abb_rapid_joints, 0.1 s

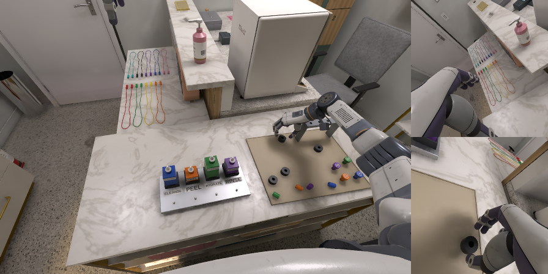R joints 46 49 -44 41 103 -71 -88, 577 -479 50, 0 1 -100, 50 86 1, 46, tips 15 17 125, 24 77 125, 7 77 125, -10 40 66, -21 39 60. L joints 106 20 -65 78 66 -102 51, 621 81 559, 0 0 -100, -100 0 0, 96, tips 15 12 123, 21 -106 124, 4 -106 125, -13 -107 122, -28 -104 102. Torso joints 802. Base. Camera 126 -16 688, 62 -13 -77, -20 -98 0
T_ROB_R: MoveAbsJ [45.8,49.2,-43.7,40.9,103.3,-71.0,-87.7], vmax, fine, tool0;
T_ROB_R: g_MoveTo 45.9;
T_ROB_R: Set_thumb [15.1,16.5,124.5];
T_ROB_R: Set_index [23.8,77.3,125.5];
T_ROB_R: Set_middle [6.5,77.5,125.3];
T_ROB_R: Set_ring [-9.5,40.3,66.1];
T_ROB_R: Set_little [-20.8,38.9,59.6];
T_ROB_L: MoveAbsJ [105.8,20.5,-64.6,78.1,66.5,-102.1,50.6], vmax, fine, tool0;
T_ROB_L: g_MoveTo 96.0;
T_ROB_L: Set_thumb [15.1,12.0,123.1];
T_ROB_L: Set_index [21.1,-105.7,124.2];
T_ROB_L: Set_middle [4.0,-106.2,125.3];
T_ROB_L: Set_ring [-12.5,-106.9,121.5];
T_ROB_L: Set_little [-28.1,-104.4,102.2];
Set_torso [801.6];
Set_base [0.0,0.0,0.0];

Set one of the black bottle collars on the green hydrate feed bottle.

T_ROB_R: MoveAbsJ [45.8,48.9,-43.7,40.6,103.0,-70.6,-87.8], vmax, fine, tool0;
T_ROB_R: g_MoveTo 45.8;
T_ROB_R: Set_thumb [15.3,16.5,124.6];
T_ROB_R: Set_index [23.7,77.2,125.1];
T_ROB_R: Set_middle [6.8,77.3,125.5];
T_ROB_R: Set_ring [-9.6,40.3,66.4];
T_ROB_R: Set_little [-20.6,38.9,59.6];
T_ROB_L: MoveAbsJ [105.8,20.5,-64.6,78.0,66.5,-102.1,50.6], vmax, fine, tool0;
Set_base [0.0,-0.1,0.0];
